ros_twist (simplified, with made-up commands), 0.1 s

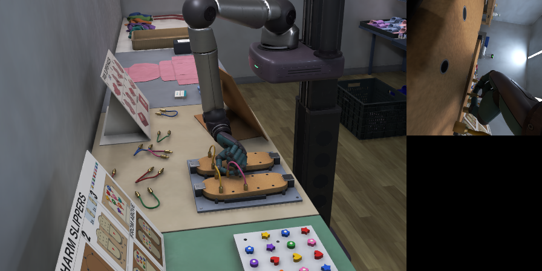R 310 356 48, 46 74 -49, -82 57 8, 0, tips 16 35 105, 19 55 108, 7 45 63, -10 43 56, -22 42 51. Base. Camera 495 1451 689, -10 -90 -42, -99 13 -4

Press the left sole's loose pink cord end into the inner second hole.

twist: {linear: {x: 0.003, y: 0.001, z: -0.012}, angular: {x: 0.00, y: 0.00, z: 0.00}}
gripper: {position: 0.000}
thumb: {thumb_x: 0.000, thumb_y: 0.000, thumb_z: 0.000}
index: {index_x: 0.000, index_y: 0.000, index_z: 0.000}
middle: {middle_x: 0.000, middle_y: 0.000, middle_z: 0.000}
ring: {ring_x: 0.000, ring_y: 0.000, ring_z: 0.000}
little: {little_x: 0.000, little_y: 0.000, little_z: 0.000}
cmd_vel: {linear: {x: 0.000, y: 0.000}, angular: {z: 0.00}}
